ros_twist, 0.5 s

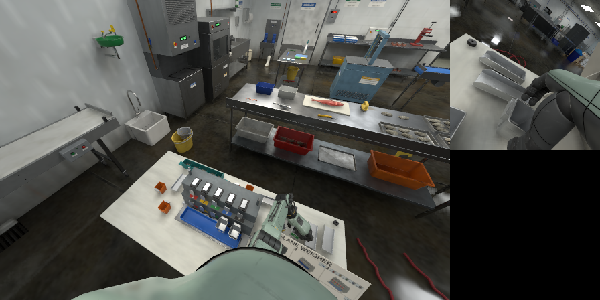R 564 -223 68, -3 -10 -99, -27 -96 10, 78, tips 19 8 148, 31 105 150, 8 105 150, -13 48 80. Base. Head 26 45. Camera 103 36 1055, 63 31 -71, 44 -90 0

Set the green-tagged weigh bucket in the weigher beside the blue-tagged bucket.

twist: {linear: {x: 0.000, y: 0.000, z: 0.000}, angular: {x: 0.00, y: 0.00, z: 0.00}}
gripper: {position: 0.048}
thumb: {thumb_x: 0.000, thumb_y: 0.035, thumb_z: 0.000}
index: {index_x: 0.000, index_y: -0.031, index_z: 0.000}
middle: {middle_x: 0.000, middle_y: -0.030, middle_z: 0.000}
ring: {ring_x: 0.000, ring_y: 0.000, ring_z: 0.000}
cmd_vel: {linear: {x: 0.000, y: 0.000}, angular: {z: 0.000}}
head: {pan: 0.00, tilt: 0.00}
